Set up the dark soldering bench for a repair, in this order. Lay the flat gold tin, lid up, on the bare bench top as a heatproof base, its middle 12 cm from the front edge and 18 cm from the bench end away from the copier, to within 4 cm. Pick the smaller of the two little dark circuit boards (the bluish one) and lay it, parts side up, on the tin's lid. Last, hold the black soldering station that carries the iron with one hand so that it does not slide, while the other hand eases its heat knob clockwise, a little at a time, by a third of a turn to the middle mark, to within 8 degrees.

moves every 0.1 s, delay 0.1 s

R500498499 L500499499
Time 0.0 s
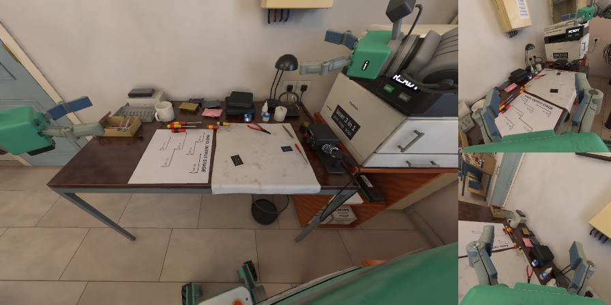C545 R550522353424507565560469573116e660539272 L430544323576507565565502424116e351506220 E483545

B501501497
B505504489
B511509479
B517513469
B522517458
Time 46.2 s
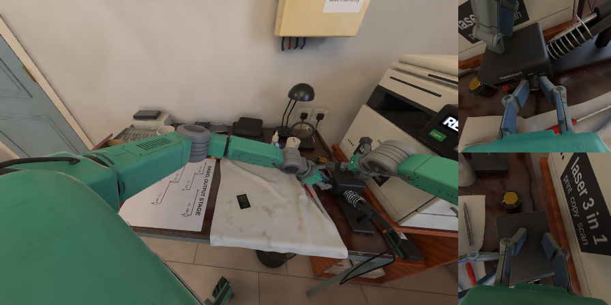C540 R621611354527578556590500456030e624548243 L599624347582557503492517402019e473572346 E536540

L500499498510501499500
L500499498504501500500
hold
hold
hold
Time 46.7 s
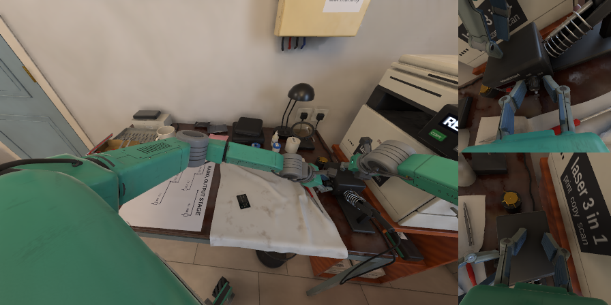C541 R621611354527578556590500456030e624548243 L599624347583554509491530405033e471577344 E536540

L500499500498500501500
L500500500490500501500
L500499500481500502500e506484504
L499498502476500502500e505493501
L500498501475500502500e504510494
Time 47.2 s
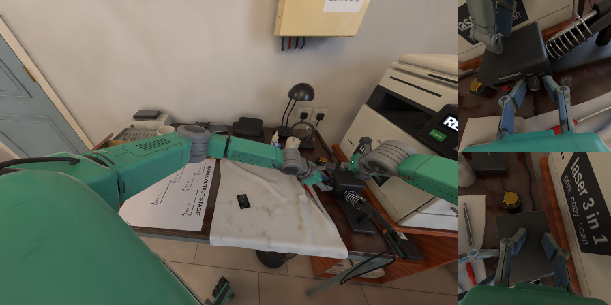C541 R621611354527578556590500456030e624548243 L599624347582557499491511401033e472573346 E536540

L500499500473500503500
L499499498471500503500
L499498499473500502479
L499498499483501500500
L500499499
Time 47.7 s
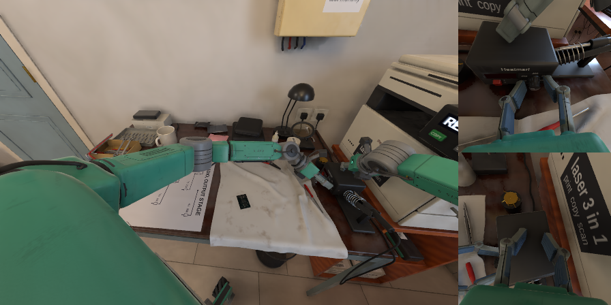C541 R621611354527578556590500456030e624548243 L599624348580553471492463408033e475579341 E536540

L500499498499500500500
hold
hold
L500499499502500500492
L500499499509500500500
L500499498516500499500
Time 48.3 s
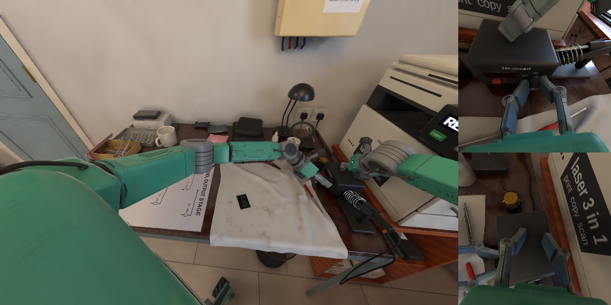C541 R621611354527578556590500456030e624548243 L599624348580552470491462408019e476581340 E536540

L500499498518500499500
L500499498518500499500
L500499498518500498500
L500499498518500498500e500489505
L500499498518501499500
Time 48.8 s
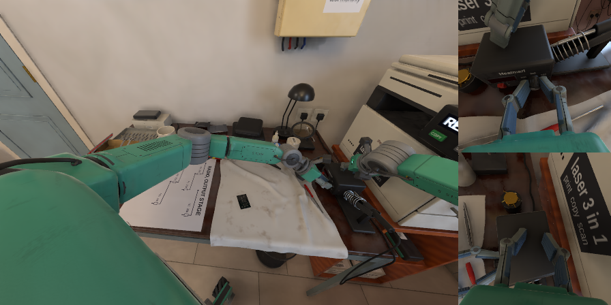C541 R621611354527578556590500456030e624549243 L600624347582557489492494401019e473573345 E536540

L500499498518501499500
L500500497518501499500
L500499497516501498500
L500499498509501499500
hold
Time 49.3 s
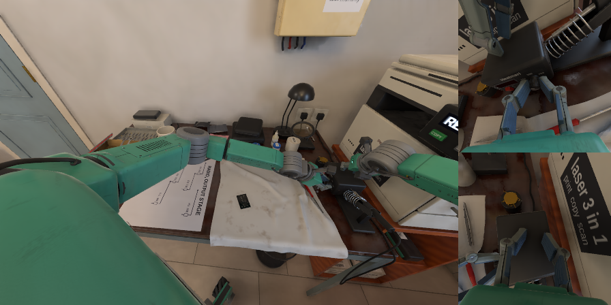C541 R621611354527578556590500456030e624548243 L599624347583555508492527404019e471575345 E536540

hold
hold
hold
L501499498
hold
hold
L501499498500500500514
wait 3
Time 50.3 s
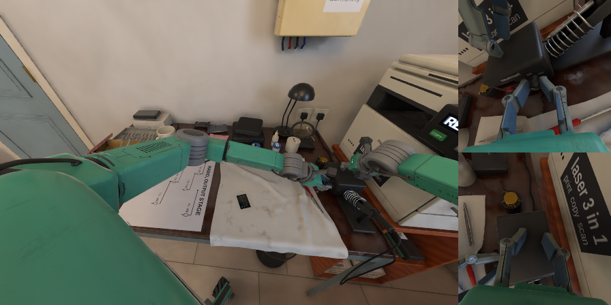C541 R621611354527578556590500456030e624548243 L599624347583555509492529405019e471576345 E536540

hold
hold
L499500499498500500500
L500500499490501501500
L500500499483501503500e509480504
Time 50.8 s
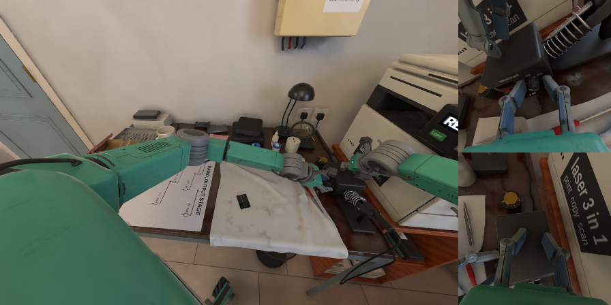C541 R621611354527578556590500456030e624548243 L600624346583555508491528404033e472575345 E536540

L500498501479500503500e507491501
L500498500476500503500e504509495
L500499500474500503500
L500499499472500502500
L499498499473500502479
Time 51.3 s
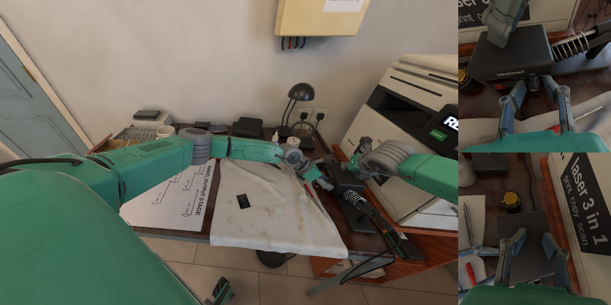C541 R621611354527578556590500456030e624548243 L600624347580557482491483402033e474574344 E536540

L499498499483500501500
L500498499494500500500
hold
hold
hold
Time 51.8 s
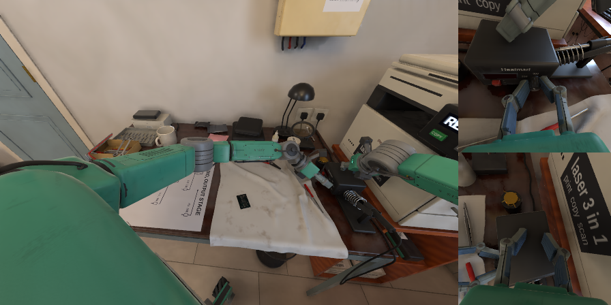C541 R620611354527578556590500456030e624548242 L600624347580553471491463408020e476579341 E536540

L500498498502500500500
L500499497508500500500
L500499497515500499500
L500499497518500498500
L500499497518501498500
L500499497518501499500
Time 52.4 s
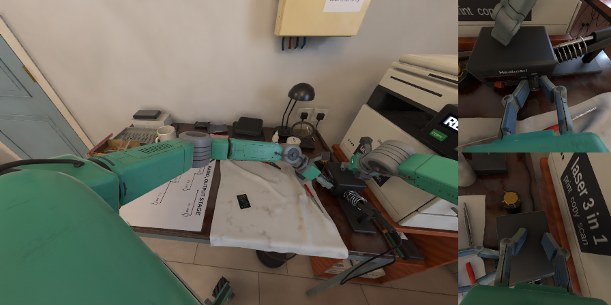C541 R621611354527578556590500456030e624548242 L600624347581556482491481402020e474575344 E536540

L500499497518501499500e501487504
L499499497518501499500
L499499496518501498500
L499499496517501498500
L500499496515501498500
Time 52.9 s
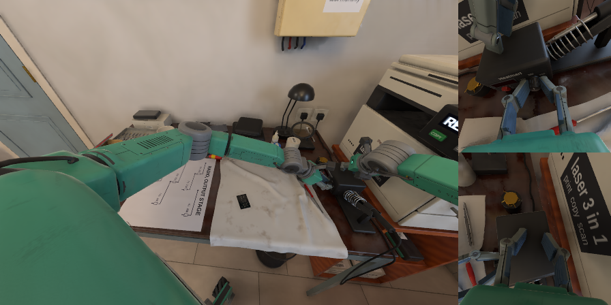C541 R621611354527578556590500456030e624548243 L600624347582557501491515402020e473571346 E536540

L500499496509501499490
L500499496503501500500
hold
hold
hold
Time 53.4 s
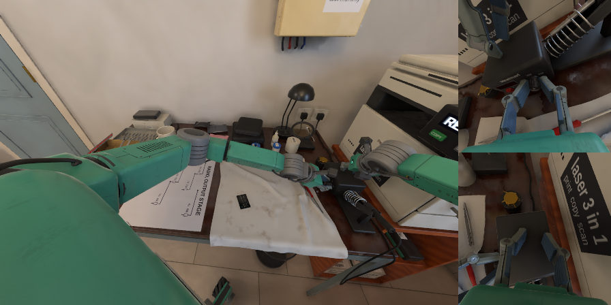C541 R621611354527578556590500456030e624548243 L600624347583555510491529405020e472575345 E536540

hold
L500499499500500500500
hold
hold
hold
L500499499500500500513
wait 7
L498498500
L484495499
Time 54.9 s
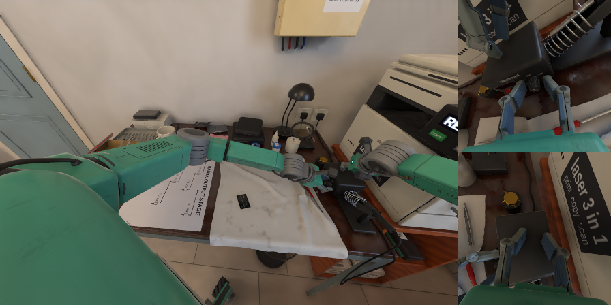C541 R621611354527578556590500456030e624548243 L600624347583555510491529405033e472575345 E536540

R499502498 L469490499499499500511
R498488498 L462482496496492501500
R497469497499500500537 L463472492494483503512
R490453495 L464465489492477503500
R483452491500500500540 L464463489492476503512e486506500
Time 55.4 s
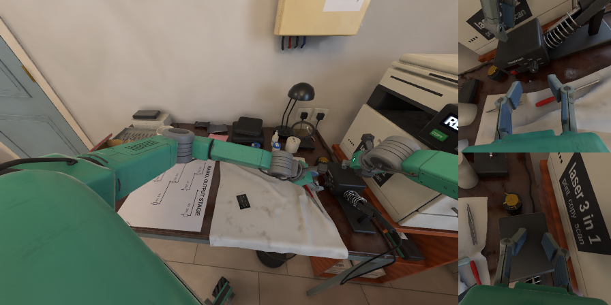C541 R620605353527579555590500456030e625545241 L585617345580557517503524403055e458577348 E536540

R482461490499500500540 L465464490492476503500e493501501
R484470492499500501532 L466464490492476503512e499496502
R490483495 L466463489492476503500
R497493497 L465464488491476504512
L466464488491476504500
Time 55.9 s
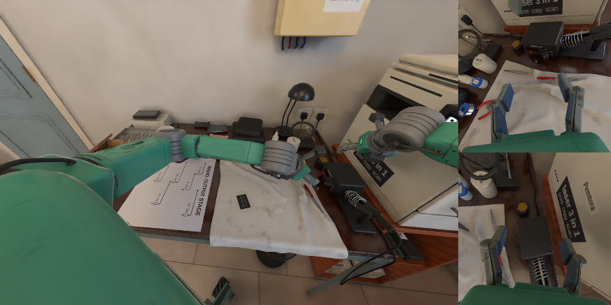C541 R612587350526579555590500457090e626535240 L566598339565565540544511411078e454576349 E536540

L466464489492476504511
L465464488492476504500
L465463488491476504511e516469506
L466464488492476504500e513454510
L468466489493477504507e507447511
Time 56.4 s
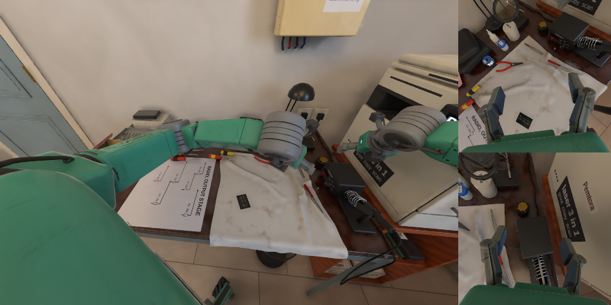C541 R612587349526579555590500456090e626534240 L549581334543575550574502433103e460567351 E536540

L472471490493481503500e501446508
L477476492494485503500e496450506
L486485494496490502500e497468503
hold
hold
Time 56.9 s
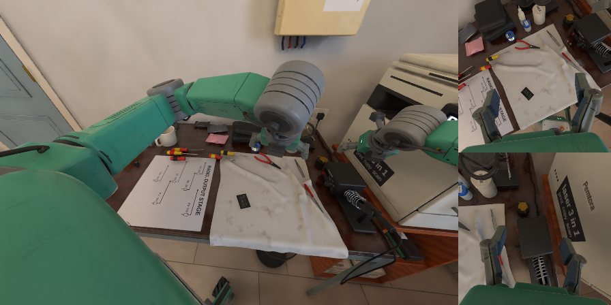C541 R612587350526579555590500456090e626534240 L534566330522582552593499463116e461542355 E536540

L500499499500500501500
hold
hold
hold
hold
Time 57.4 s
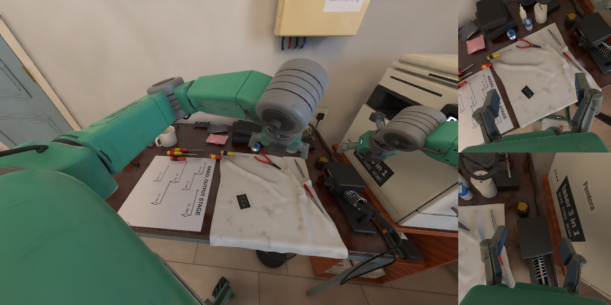C541 R612587350526579555590500456090e626534240 L534566329520583552593500464116e461541355 E536540

hold
hold
hold
hold
hold
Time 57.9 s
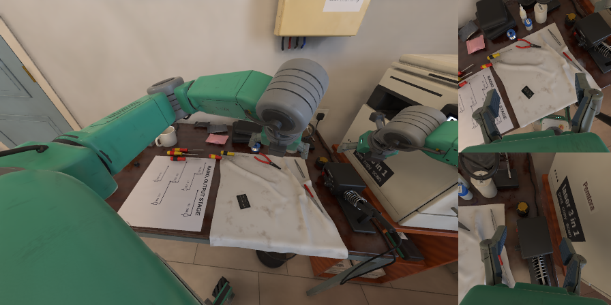C541 R612587350526579555590500457090e626534240 L534566329520583552593500464116e461541355 E536540

done
